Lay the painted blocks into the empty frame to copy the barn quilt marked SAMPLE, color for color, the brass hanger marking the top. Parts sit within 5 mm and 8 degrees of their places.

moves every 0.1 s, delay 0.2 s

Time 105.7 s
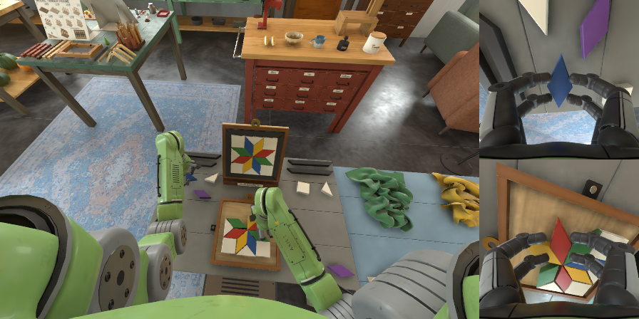C556 R525689300500600500522500402035t519474631i518525631m482525631r482475631e558625230 L443687350500600501475501403024t518521630i518482631m482482631r482520631e452640275

R551499533500533499500 L541500472499520499500
R552500532500533499500 L541500472500519499500
R553499531501533499500 L541500471500519499500
R553499529501532499500 L541500470499519499500
R554499527500532498500 L541500470499519499500
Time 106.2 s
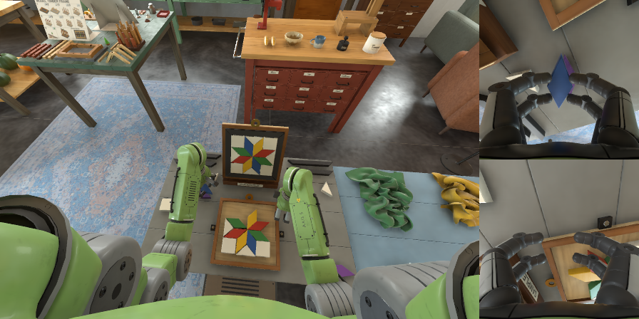C556 R549687316499600499468499405041t519471631i518528630m482529631r482471630e553627239 L465686336500600501443500418023t519521630i518482631m482482631r482520631e456642261

R555499526500532498500 L541501472500519500500
R556499525501532499500 L541501472500519500500
R556500523501532499500 L541502471499519499500
R556500521500532499500 L540502472499519499500
R552499519500530499500 L537502473499518499500
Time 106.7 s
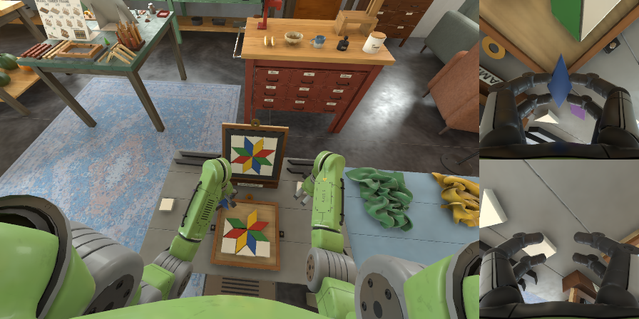C556 R577687330499600500421499439041t519471631i518529630m482528631r482471630e557628256 L486686321499600501419500442023t519521630i518482631m482482631r482520631e456643253

R546499516500526499500 L533502477500515499500
R533499511501518499500 L523501483500511499500
R519498506501511499500 L514500489499507499500
R508498502501505498500 L506500494
R502499500500502499500 L502500498500501499500
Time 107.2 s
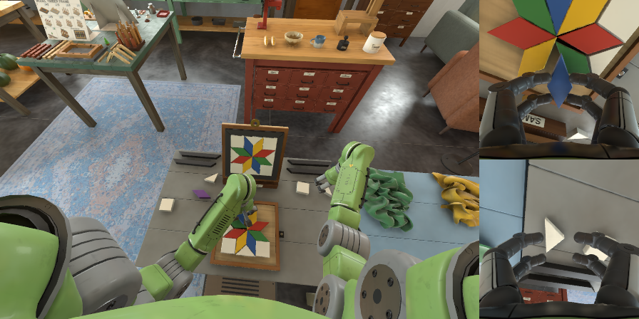C556 R602688339499600500402499482041t519471631i518529630m482528631r482471630e568626270 L503687309499600501406500467023t519521630i518482631m482482631r482520631e456643251

R500499500500501499500
R499499500
hold
hold
hold
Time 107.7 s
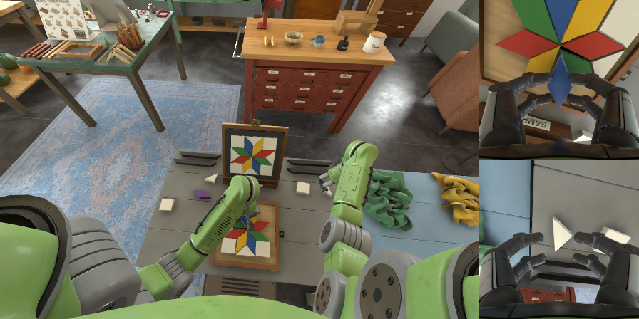C556 R605687340500600500401500487041t519471631i518529630m482528631r482471630e569626272 L506688308500600500405500470023t519521630i518482631m482482631r482520631e456643251

hold
hold
R498499499 L498500499
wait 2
Lr500489494
hold
R499500499t499504500i500497500m500497500r500503500
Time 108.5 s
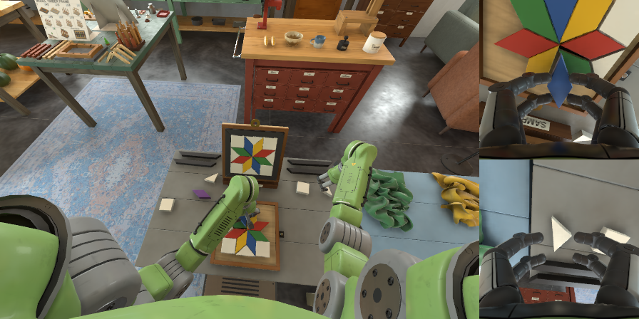C556 R604687340500600500401500487041t519471631i518529630m482528631r482471630e568626272 L505688308500600500405500470023t519521630i518482631m482482631r482520631e456643251

R499506499t499506500i500495500m500495500r500505500 L500503500500499500500
R499513499t500505500m500495500 L500507501500498500500
R499517499500499500500i500495500m500495500r500505500 L500508500
R499517499t500501500i500495500m500495500r500505500 L500507498
R499513498t500502500i500495500m500495500r500505500 L500506496
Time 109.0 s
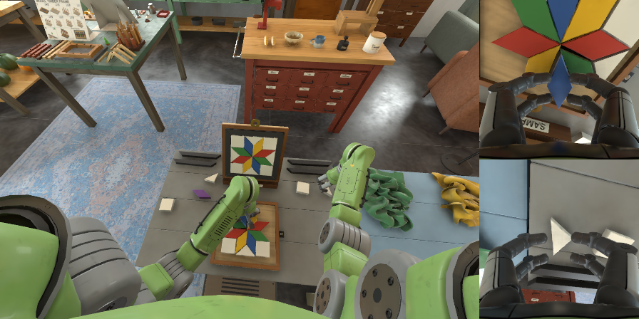C556 R604691340500600500401500487032t518477631i518524630m482524631r482476630e569627272 L506690308500600500405500468023t519521630i518482631m482482631r482520631e456644251

R500508498t500502500i500495500m500495500r500505500 L500504495
Rt500503500i500495500m500495500r500505500 L500502495
R499500499t500504500i500495500m500495500r500505500 L500501496
Rt500504500i500495500m500495500r500505500 L500501497
Rt500501500i500500501m500499500r500499500
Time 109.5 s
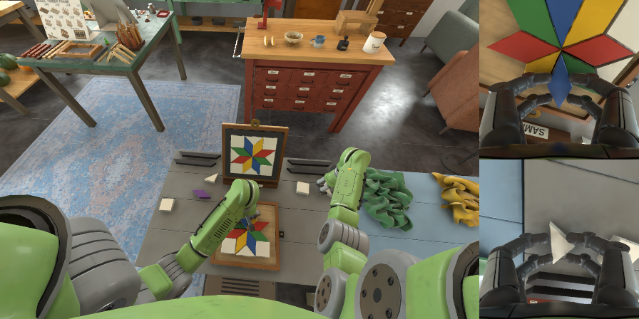C556 R604696340500600500401500487021t518480631i518517630m482517631r482483630e569628272 L506692307500600500405500468023t519521630i518482631m482482631r482520631e455644250

Rt500501498i500497498m500496497r500503498
Rt500503497i500494496m500493496r500507496
Rt500505497i500491495m500491495r500510495
Ri500492496
R499498499 Lt500497499i500507497m500506498r500492496
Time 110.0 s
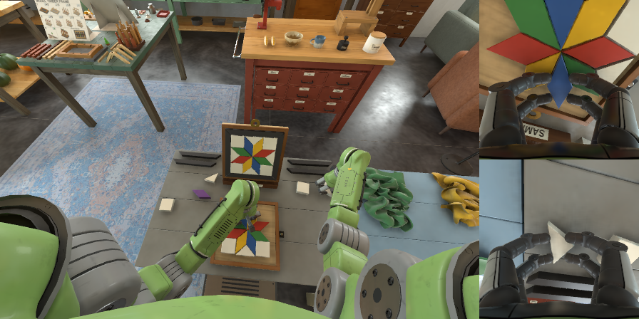C556 R604696340500600500401500487019t518481630i518516630m482516631r482483631e568628271 L506692306500600500405500468023t519521630i518482631m482482631r482520631e455644250

R499491499 Lt500499500i500502499m500502499r500497499
R499482499 Lt500501500i500499500m500499500r500501500
R493479497500501500500 L499496499t500502500
R485481493500503500500e493495492 L498491499t500503500i500497500m500497500r500503500
R472485487500505500500 L492486500500499500500t500505500i500493500m500493500r500506500
R460489482500506500500 L483483502500497500500t500510501i500488500m500488500r500511500
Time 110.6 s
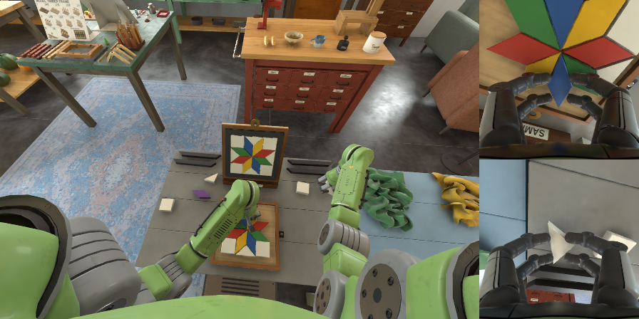C556 R603691340500600500401500487019t518481630i518516630m482516631r482483631e568627270 L506692306500600500405500468024t519521631i518481631m482481631r482520631e455644250

R453495478499506500500 L466486505500495500500t500512506i500484506m500484506r500515507
R453497477499506500500 L451490508500493500500t500512509i500486509m500486509r500513509
R453500476500505501500 L444495509500492500500
R454500476500505501500 L444498509500492501500
R455500475499505501500 L444500509500492501500
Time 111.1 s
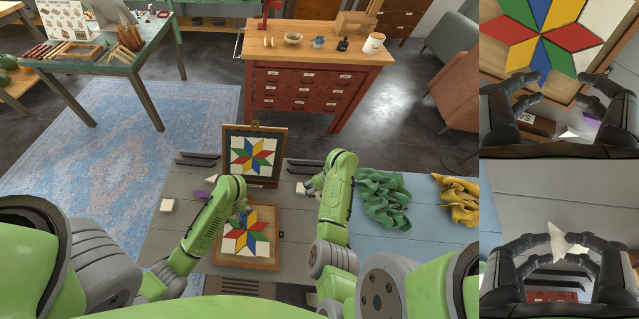C556 R584687331501600500400501497019t518481630i518516631m482516631r482483631e558630258 L493687309501600500407501462056t519536637i518464637m482464637r482536637e452643246

R457500475499504501500 L444500510500492501500
R458501473500503501500 L444500510501492502500
R458501471500503501500 L444501509500492502500
R458501469500503501500 L444500509500492501500
R460501468 L444499509500492501500
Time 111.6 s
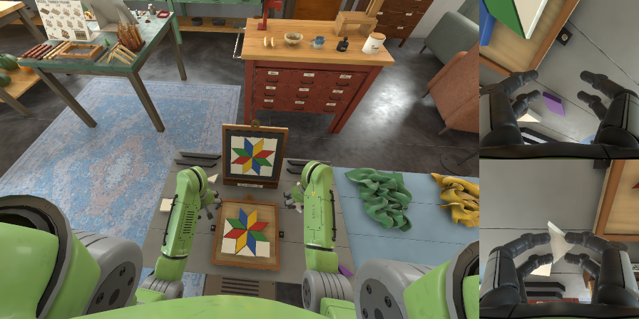C556 R561688318501600501400501505019t518481630i518516631m482516631r482483631e553632242 L465686314501600500414501449062t519539640i518461640m482461640r482539640e453642240

R461502467499501501500 L444500509500492502500
R463502467499501501500 L445500510500492502500
R466503468 L449500510501492502500
R471502471500501501500 L455500508500493501500
R480502479 L468500505500496501500
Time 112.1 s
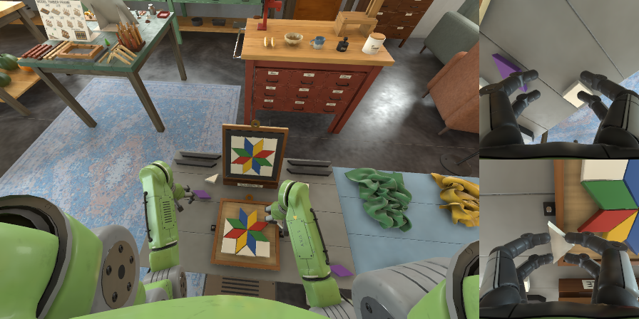C556 R541688302501600501400501508019t518481630i518516631m482516631r482483631e556632227 L436686319501600500422501438062t519539640i518461640m482461640r482539640e455642247

R488501487 L480499503500498501500
R494501493 L491500501
L497499501500499501500
hold
hold
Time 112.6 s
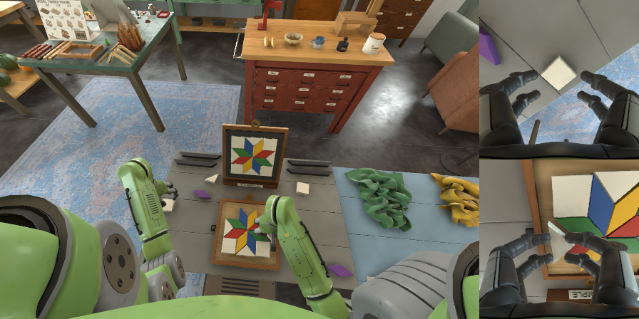C556 R531689292500600501400500509019t518481630i518516631m482516631r482483631e561632221 L421687321501600500426501432062t519539640i518461640m482461640r482539640e453642254

L500500499
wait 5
R501500499 L501499500
hold
R501500499
hold
hold
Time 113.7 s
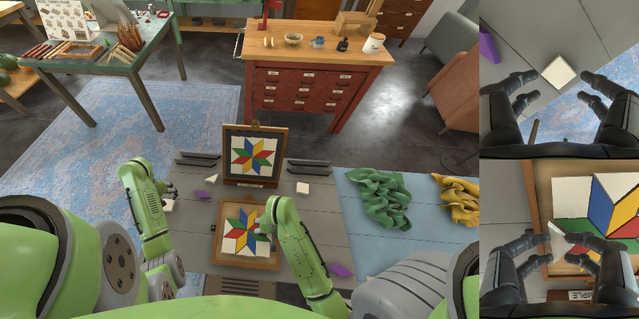C556 R531689292500600500400500509019t518481630i518516631m482516631r482483631e561632221 L421686322500600500427500432062t519539640i518461640m482461640r482539640e452642254

R500503500500502500500e499507502 L501508499t499498497i500503496m500503496r500497496e501508498
R500507500500504500500 L501518499t499495493i500505493m500505493r500495493
R499509500 L501523499i500505493m500505493r500495493
R499507500500501500500 L501521500t500497496i500504494m500504494r500496494
R499507499 L501518499i500504497m500504497r500495497
R498505499 L500511499t500499498i500504498m500504498r500495498
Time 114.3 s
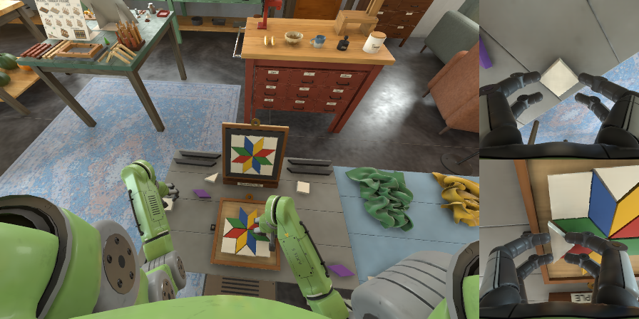C556 R531690293500600500401500513019t518481630i518516631m482516631r482483631e561633222 L421692321500600499427500432052t518534633i518467633m482467633r482533633e453643253

R498503499t500504498i500491495 L500504499501500501500t500498498i500504500m500504500
R498501499 Lt500497499i500505500m500505500r500495500
Lt500496499i500505500m500505500r500495500
R500500500 Lt500496500i500501500m500505500r500500501
Lt500501500i500502499m500502499r500498499
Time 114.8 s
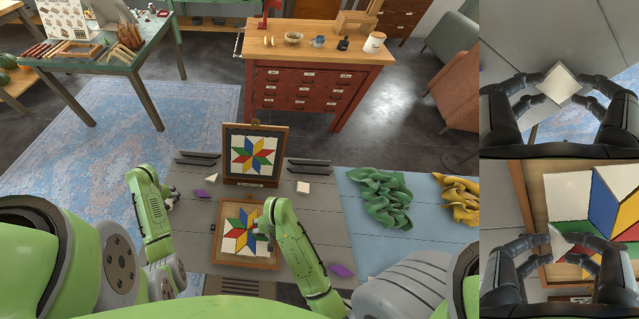C556 R530692293500600500401500513019t518481630i518516630m482515631r482483631e561633222 L421696321500600500427500432043t518531631i518472631m482473631r482528631e453644252

R500500499 Lt500499500i500505498m500505498r500495498
Lt500496498i500509496m500508496r500491496
R500500499 Lt500495498i500510496m500509496r500489496
Rt500503499i500493496m500494497r500508496 L500499499
Rt500501500i500498499m500498499r500503499 L500491499
Rt500499500i500501500m500501500r500499500 L501483499r500490496
R500496499t500498500 L508479499
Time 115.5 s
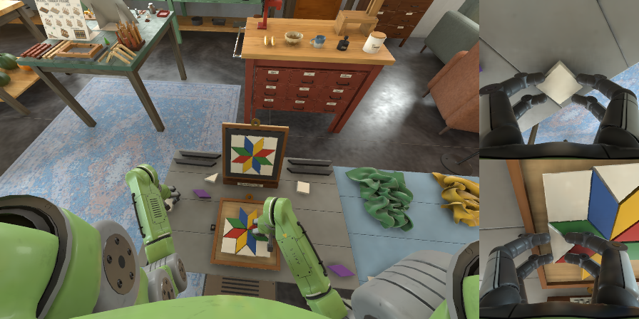C556 R530692293500600500401500513019t518481630i518516630m482515631r482483631e561633222 L421696321500600500427500432043t518531631i518473631m482473631r482528631e453644252

R501491500t500497500i500503500m500503500r500497500 L517481498
R506486505500498500500t500495500i500507500m500508500r500494500 L533485495500501500500
R514483513500495500500t500490500i500512500m500513500r500489500 L547490493
R526486526500490500500t500487504i500516504m500516504r500485504 L554494493500501499500
R536490538500485500500t500487509i500517509m500516509r500484509 L555498493500501499500
